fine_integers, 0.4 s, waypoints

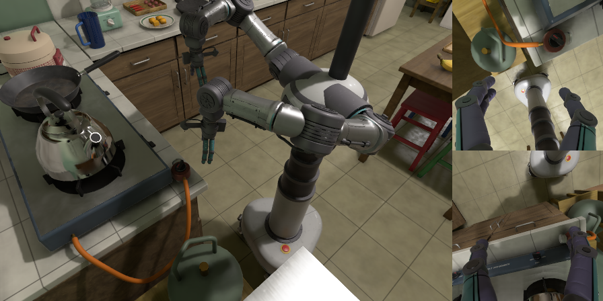R 307 -247 1038, 0 0 -100, 0 100 0, 83, tips 0 -50 96, 8 49 97, -8 49 97. L 395 9 1005, 14 -8 -99, -32 -95 3, 70, tips 0 41 97, 8 -40 97, -8 -40 97. Camera 577 479 1527, -32 -61 -73, -89 45 1
30713,-24722,103808,-2,-31410,-13,8320,0,-4983,9610,760,4898,9687,-760,4898,9687,39534,896,100528,30355,-4891,2411,6959,0,4084,9666,760,-4006,9736,-760,-4004,9734

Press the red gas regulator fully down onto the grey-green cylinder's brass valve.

30744,-25540,103801,-8,-31413,5,8320,0,-4982,9610,760,4898,9687,-760,4898,9687,42610,-6614,90037,27520,-10825,5300,6863,0,4138,9651,760,-4042,9695,-760,-4052,9703
